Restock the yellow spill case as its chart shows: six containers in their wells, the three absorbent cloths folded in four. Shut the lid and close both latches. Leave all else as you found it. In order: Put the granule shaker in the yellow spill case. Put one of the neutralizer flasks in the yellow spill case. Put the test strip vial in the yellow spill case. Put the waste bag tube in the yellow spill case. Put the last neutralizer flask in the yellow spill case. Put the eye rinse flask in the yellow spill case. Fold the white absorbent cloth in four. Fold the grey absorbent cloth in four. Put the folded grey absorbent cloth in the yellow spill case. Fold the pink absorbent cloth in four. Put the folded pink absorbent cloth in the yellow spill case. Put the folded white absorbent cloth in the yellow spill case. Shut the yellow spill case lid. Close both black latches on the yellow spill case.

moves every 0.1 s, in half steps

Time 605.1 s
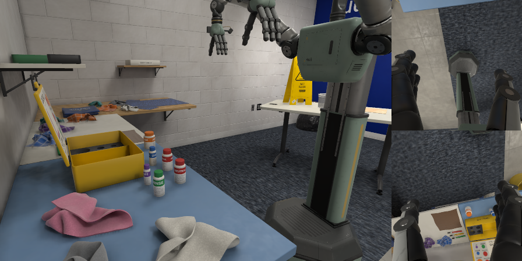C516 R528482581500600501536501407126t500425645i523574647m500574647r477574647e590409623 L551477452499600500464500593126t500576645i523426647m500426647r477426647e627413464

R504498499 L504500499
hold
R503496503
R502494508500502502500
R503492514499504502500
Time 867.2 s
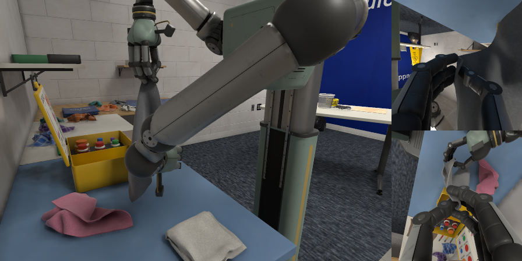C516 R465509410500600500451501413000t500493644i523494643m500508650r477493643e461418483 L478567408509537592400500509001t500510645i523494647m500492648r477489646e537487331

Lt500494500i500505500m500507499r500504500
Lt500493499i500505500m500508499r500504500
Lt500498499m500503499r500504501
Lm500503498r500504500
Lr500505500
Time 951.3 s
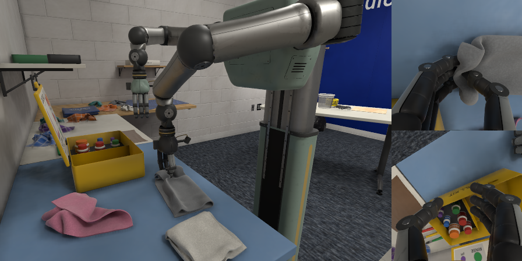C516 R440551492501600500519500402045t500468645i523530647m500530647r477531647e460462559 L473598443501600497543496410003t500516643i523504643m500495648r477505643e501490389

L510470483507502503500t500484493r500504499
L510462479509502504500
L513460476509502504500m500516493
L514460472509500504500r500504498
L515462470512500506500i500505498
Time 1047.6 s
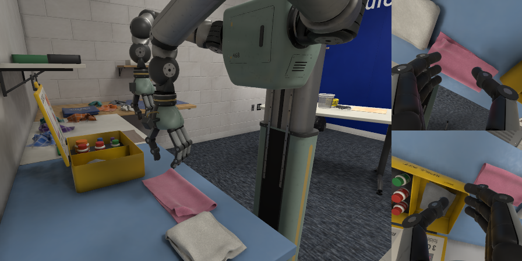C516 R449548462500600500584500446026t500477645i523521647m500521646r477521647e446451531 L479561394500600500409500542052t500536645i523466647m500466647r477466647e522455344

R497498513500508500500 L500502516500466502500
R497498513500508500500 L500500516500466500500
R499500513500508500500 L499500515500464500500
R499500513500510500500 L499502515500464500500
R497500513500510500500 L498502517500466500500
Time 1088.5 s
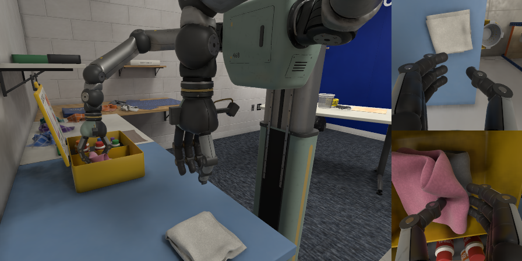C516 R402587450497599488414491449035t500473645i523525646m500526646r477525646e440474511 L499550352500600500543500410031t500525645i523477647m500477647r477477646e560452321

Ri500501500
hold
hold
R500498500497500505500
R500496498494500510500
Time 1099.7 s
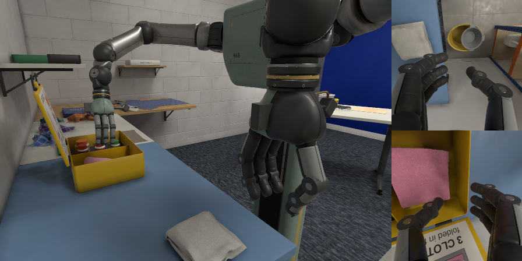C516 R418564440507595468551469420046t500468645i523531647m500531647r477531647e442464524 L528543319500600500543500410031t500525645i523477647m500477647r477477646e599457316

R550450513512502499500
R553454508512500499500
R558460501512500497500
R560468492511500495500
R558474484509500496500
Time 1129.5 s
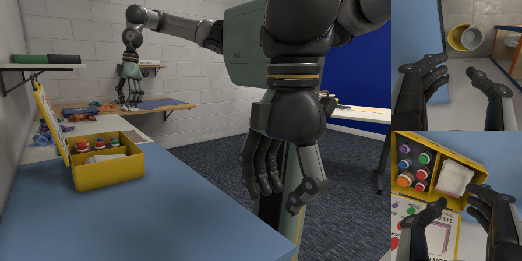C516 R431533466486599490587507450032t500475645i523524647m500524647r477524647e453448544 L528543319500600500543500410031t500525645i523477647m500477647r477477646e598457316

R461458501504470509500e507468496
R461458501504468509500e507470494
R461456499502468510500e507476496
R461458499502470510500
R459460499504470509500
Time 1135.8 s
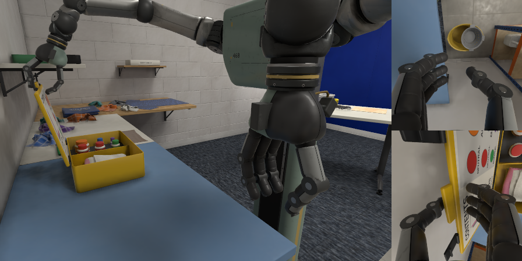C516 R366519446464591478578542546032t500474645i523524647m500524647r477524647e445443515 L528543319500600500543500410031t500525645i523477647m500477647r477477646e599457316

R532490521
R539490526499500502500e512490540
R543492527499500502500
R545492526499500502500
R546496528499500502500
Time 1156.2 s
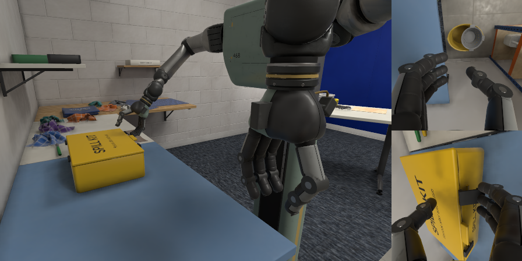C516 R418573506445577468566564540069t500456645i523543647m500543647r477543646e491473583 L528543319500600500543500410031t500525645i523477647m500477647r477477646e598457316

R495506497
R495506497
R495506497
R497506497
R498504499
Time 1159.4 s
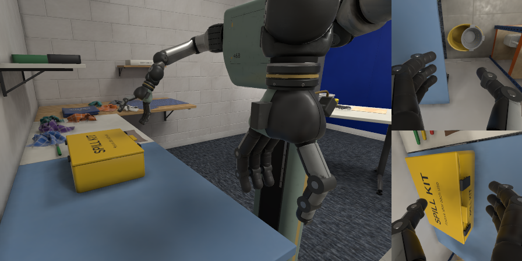C516 R424556512454584472573554543104t500439645i523560647m500560647r477560647e503471587 L528543319500600500543500410069t500544645i523458647m500458647r477458647e598457316

R514432517509500486500
R514432517509500486500
R514438515509500486500
R511446512507500488500
R508458508506502490500
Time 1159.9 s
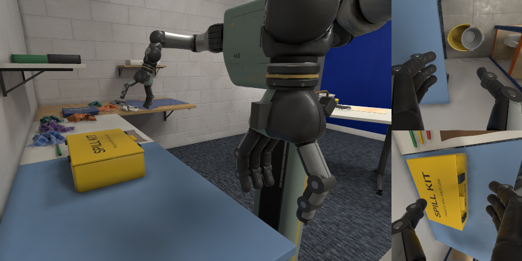C516 R428539516465591478578541546104t500438645i523560647m500560647r477560647e501469587 L528543319500600500543500410069t500544645i523458647m500457647r477457647e598457316

R506470507504502493500
R505484503
hold
R502498501
hold
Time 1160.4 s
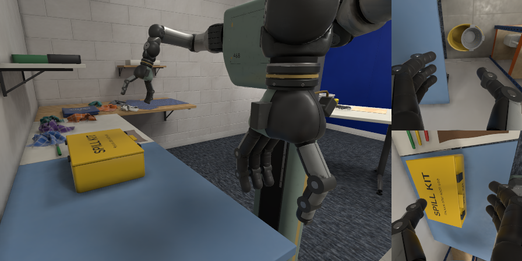C516 R429536517468593481580538546104t500438645i523560647m500560647r477560647e499469586 L528543319500600500543500410069t500544645i523458647m500457647r477457647e598457316

hold
hold
hold
hold
hold
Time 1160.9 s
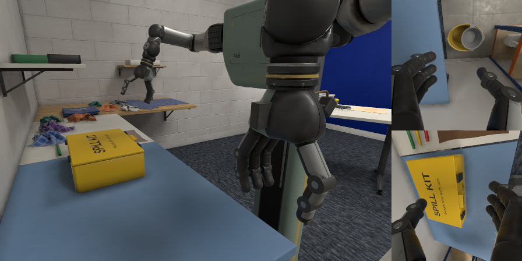C516 R429535517468593481580538546104t500438645i523560647m500560647r477560647e499469586 L528543319500600500543500410069t500544645i523458647m500457647r477457647e598457316

done
